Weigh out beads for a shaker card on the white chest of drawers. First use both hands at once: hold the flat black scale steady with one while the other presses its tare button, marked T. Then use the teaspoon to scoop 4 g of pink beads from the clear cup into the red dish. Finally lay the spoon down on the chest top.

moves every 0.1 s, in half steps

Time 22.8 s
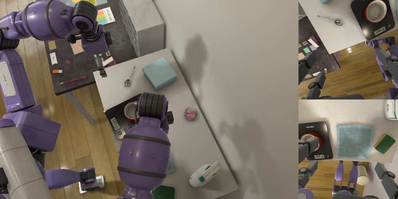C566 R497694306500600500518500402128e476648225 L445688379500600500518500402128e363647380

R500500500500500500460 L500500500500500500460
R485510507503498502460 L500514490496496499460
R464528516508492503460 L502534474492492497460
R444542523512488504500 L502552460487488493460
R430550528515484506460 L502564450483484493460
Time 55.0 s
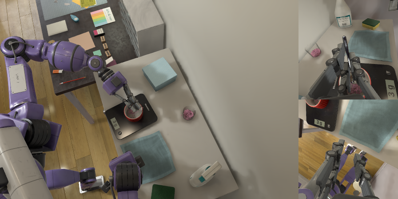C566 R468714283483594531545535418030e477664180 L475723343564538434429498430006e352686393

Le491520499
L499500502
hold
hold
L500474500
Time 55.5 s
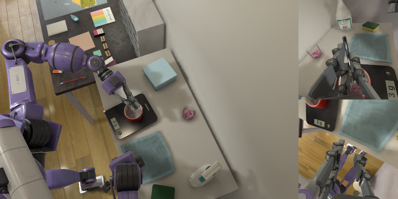C566 R468714283483594531545535418030e477664180 L474723344565535433429498430006e351689393

L506448499
L532446496e530494510
L565458495502496501500
L592474495502494501500
L604488494502494501500
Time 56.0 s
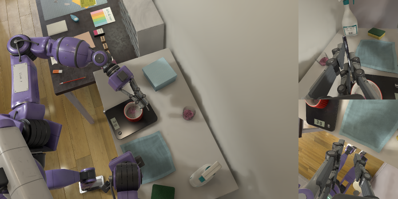C566 R468714283483594530545535418030e477664180 L487712343566536434430498428006e363683396

L609494493502492501500
L608496494503492502500
L608496494503492502500
L608494494502492501500
L608496494502492501500e601484484
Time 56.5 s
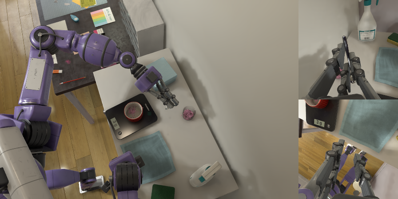C566 R468714283483594530545535418030e477664180 L517710341569539439434498425006e392672395

L608498494503490502500e597498482
L600510496503492502500e590512481
L585520495503494500500e575528485
L551536498500494500500e545530493
L520542500500496500500e519532501
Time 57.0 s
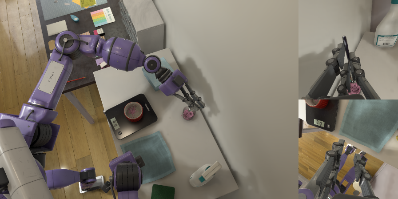C566 R469714283483594530545535418030e477664180 L540714339571541443439498421006e414676391

L502526501e502520504
hold
hold
hold
hold
hold
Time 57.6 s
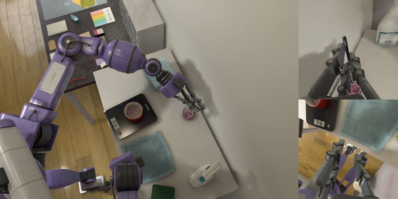C566 R468714283483594530545535418030e477665180 L541717340572541444439498421006e415678391

hold
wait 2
L499520504498500496500
L498540506495500494500
L499550504493500493500e496554512
L499548502493500493500e495564514
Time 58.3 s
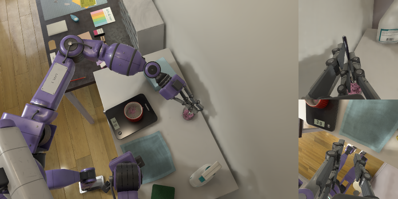C566 R468714283483594531545535418030e477665180 L541724340573537443439498421006e414685393

L496542505493500493500e491558513
L494532508494500491500e487552508
L491528506495500494500e484548508
L490518507496500495500e485536507
L492518504503500502500e493510503
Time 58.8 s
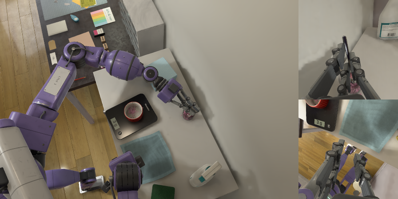C566 R468714283483594531545535418030e477665180 L538733342575529441439498421006e411699395

L499510502507500510500
L502506497513500519500
L504508495518500523500e525454489
L505504496521500525500
L505508496522500528500
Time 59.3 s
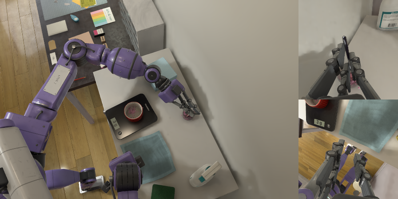C566 R468714283483594530545535418030e477664180 L539735341568549446439498421006e416690393

L508498496523498529500
L510494493523498529500
L514490491522500528500
L515494489522500528500
L515496489520500527500
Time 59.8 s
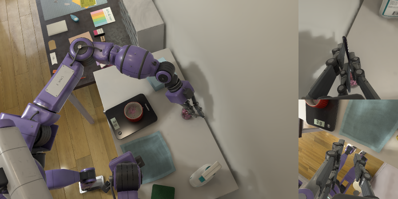C566 R468714283483594530545535418030e477664180 L542734339552575459440498420006e429679385

L517498487520500524500
L514498488518500523500
L513494489516498519500
L511490491512498514500
L509488491507500510500
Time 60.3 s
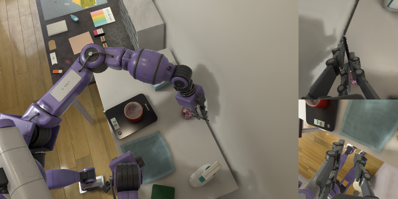C566 R468714283483594530545535418030e477664180 L546733337536589472441499420006e442675374

L507480493504500505500e515484479
L505478496503500502500
L498478499504500505500
L495480504507500510500
L486486505511502513500
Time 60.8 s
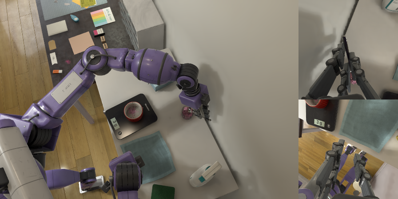C566 R468714283483594530545535418030e477665180 L546727336530593477441499420006e445671368

L473492503512502514500
L451496499509502511500
L431498497504504505500e458480534
L421498497502506501500e443482545
L418498494502506501500e441488544
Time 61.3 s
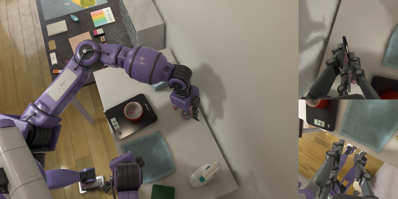C566 R468714283483594531545535418030e477664180 L532726336522596482438500422006e438667373

L416502493500506503500e443494541
L419500493500506503500e444494536
L418500495500506503500e445494532
L416502493500506503500e444494529
L416500493500506503500
